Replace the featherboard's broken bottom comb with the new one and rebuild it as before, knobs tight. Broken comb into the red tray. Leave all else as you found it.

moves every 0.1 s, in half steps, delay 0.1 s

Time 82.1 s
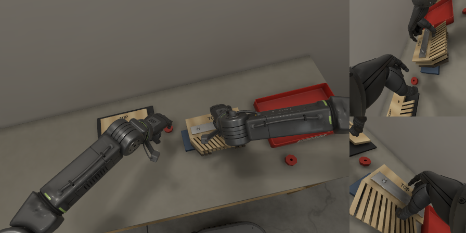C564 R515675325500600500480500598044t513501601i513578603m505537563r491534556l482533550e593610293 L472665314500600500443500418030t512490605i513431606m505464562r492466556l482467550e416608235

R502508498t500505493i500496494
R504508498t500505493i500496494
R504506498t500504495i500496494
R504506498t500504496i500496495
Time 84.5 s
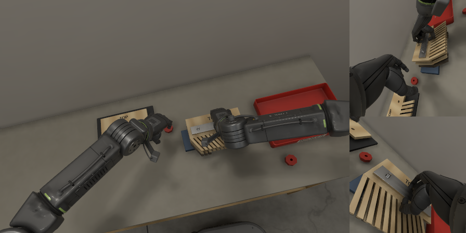C564 R515681325500600500481500598013t514521590i514557591m505537557r492533552l483533546e592614294 L472665314500600500443500418030t512490605i513431606m505464562r492466556l482467550e416608235

hold
Rm500500498r500500498l500501498
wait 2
R502498498m500501499r500501499l500501499
R502492498
R502476498
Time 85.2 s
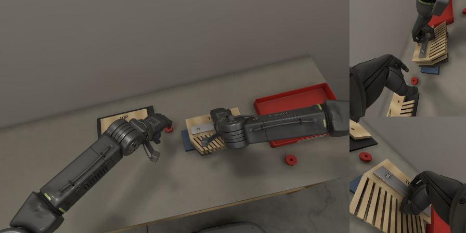C564 R515681325500600500481500598014t514521590i514557591m505537554r492534548l482534543e592614294 L472665314500600500443500418030t512490605i513431606m505464562r492466556l482467550e416608235

R502456498e500474496
R502430494m500500499r499501499e506458492
R504414486e506438486
R508420466e504420478
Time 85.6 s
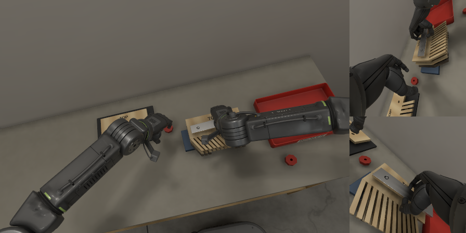C564 R515675325500600500481500598014t514521591i514557591m505538553r492535548l482535543e593611293 L472665314500600500443500418030t512490605i513431606m505464562r492466556l482467550e416608235

R514436440e504410472
R518462412e504422472
R521478392e500426470
R523492380e496436472
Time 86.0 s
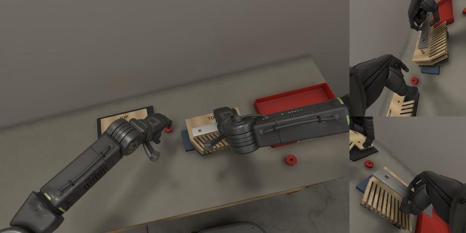C564 R516666316499600501481499598014t514521591i514557591m505537552r491535547l482535543e594598290 L472665314500600500443500418030t512490605i513431606m505464562r492466556l482467550e416608235

R525498378e484432468
R523510386e478448476
R521526400e478482492
R516554428
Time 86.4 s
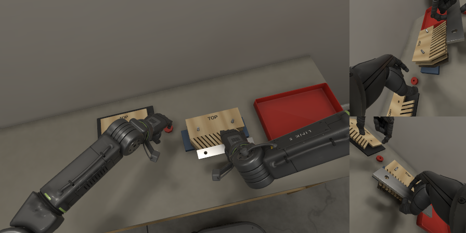C564 R520666298499600501481499598014t514521591i514557591m505537552r491535547l482535543e593588285 L472665314500600500443500418030t512490605i513431606m505464562r492466556l482467550e416608235

R512582454
R508604478
R504614488
R502620494e458586532
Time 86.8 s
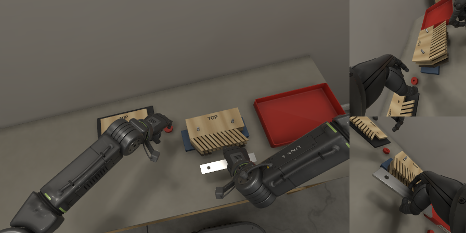C564 R522678291500600500481500598014t514521591i514557592m505537552r491535547l482535543e588593288 L472665314500600500443500418030t512490605i513431606m505464562r492466556l482467550e416608235

R502618496e462586528
R502608496e468580522
R504590496e476570516
R504564498e480552508
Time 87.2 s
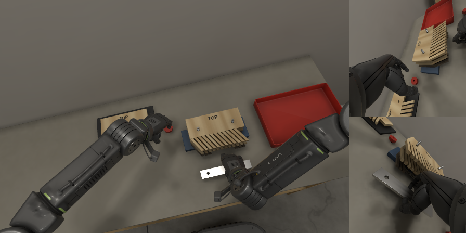C564 R522697290500600500481500598014t514521591i514557592m505537552r491535547l482535543e582606293 L472665314500600500443500418030t512490605i513431606m505464562r492466556l482467550e416608235

R504540498t501508497i502492496r500501500
R502520498t500503499i500497499
Rt500499500i500501500r500499500
Rt500498500r500499500
